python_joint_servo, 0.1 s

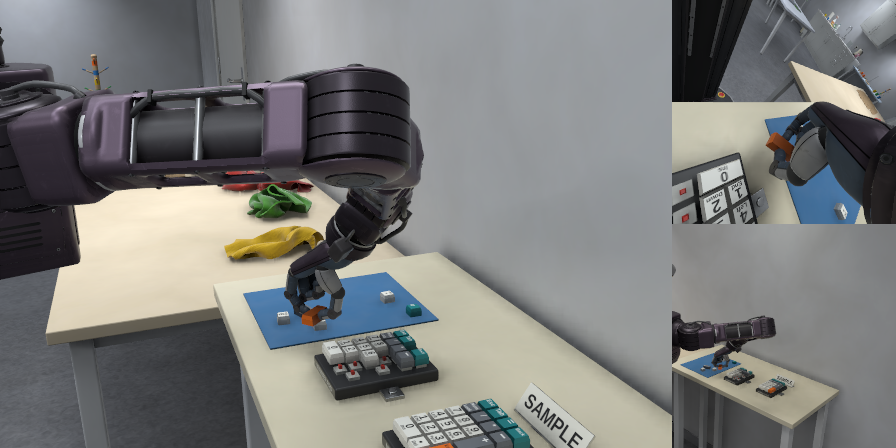R joints 100 49 -123 108 129 -49 -80, 390 -118 45, 0 0 -100, -41 91 0, 7, tips 15 25 91, 15 51 92, 6 38 53, -9 36 47, -18 35 43. Torso joints 671. Base. Camera -20 -859 428, 50 82 -29, 85 -53 -4
arm.servo_j([1.742, 0.862, -2.151, 1.889, 2.256, -0.856, -1.400])
arm.gripper.move(0.007)
arm.move_thumb(0.015, 0.025, 0.091)
arm.move_index(0.015, 0.051, 0.092)
arm.move_middle(0.006, 0.038, 0.053)
arm.move_ring(-0.009, 0.036, 0.047)
arm.move_little(-0.018, 0.035, 0.043)
torso.move(0.671)
base.move(0.000, 0.000, 0.000)

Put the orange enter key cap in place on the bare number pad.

arm.servo_j([1.725, 1.142, -2.142, 1.981, 2.101, -0.771, -1.163])
arm.gripper.move(0.000)
arm.move_thumb(0.015, 0.032, 0.088)
arm.move_index(0.016, 0.044, 0.089)
arm.move_middle(0.006, 0.037, 0.054)
torso.move(0.676)
